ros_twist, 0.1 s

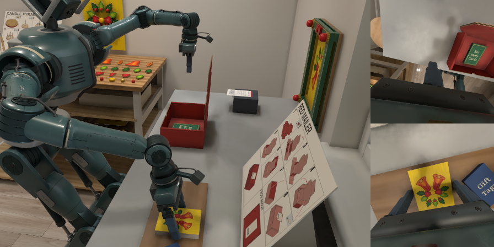R 550 -414 806, 25 1 -97, 6 -100 1, 101. L 453 326 972, 0 -1 -100, 4 -100 1, 0. Base. Camera 667 -1046 1408, -14 88 -45, 99 17 2

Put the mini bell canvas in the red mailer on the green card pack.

right_twist: {linear: {x: 0.000, y: 0.000, z: 0.000}, angular: {x: 0.00, y: 0.00, z: 0.00}}
right_gripper: {position: 0.101}
left_twist: {linear: {x: 0.000, y: 0.000, z: 0.000}, angular: {x: 0.00, y: 0.00, z: 0.00}}
left_gripper: {position: 0.000}
cmd_vel: {linear: {x: 0.000, y: 0.000}, angular: {z: 0.00}}
